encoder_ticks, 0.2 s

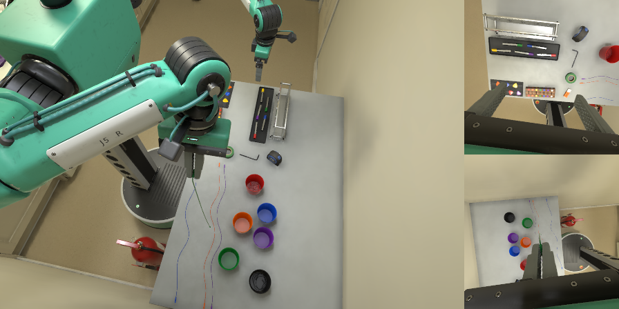R joints 138 46 -118 100 112 -108 -54, 531 -328 724, -5 -31 -95, -98 -15 10, 4. L joints 76 54 -78 109 82 -93 54, 555 272 429, 1 0 -100, 0 -100 0, 110. Torso joints 918. Camera 656 -499 1182, -13 44 -89, 96 28 0
3618,2568,708,3187,3322,815,1429,4,2915,2658,1157,3285,2982,993,2663,110,918

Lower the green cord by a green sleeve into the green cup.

3610,2557,705,3123,3307,799,1374,0,2916,2658,1157,3286,2983,993,2663,110,918
